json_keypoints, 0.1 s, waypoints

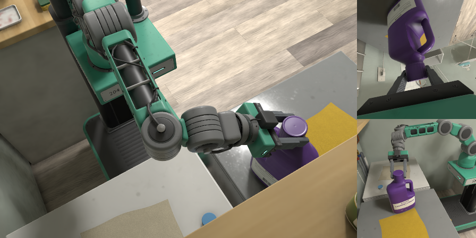R 674 241 268, 16 83 -53, -98 20 1, 56. Camera 933 -140 1007, -49 19 -85, 49 87 -8
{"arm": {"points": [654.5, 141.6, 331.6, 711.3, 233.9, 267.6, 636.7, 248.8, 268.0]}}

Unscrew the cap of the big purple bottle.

{"arm": {"points": [652.2, 141.7, 336.0, 717.2, 232.2, 271.7, 625.9, 250.0, 271.7]}}
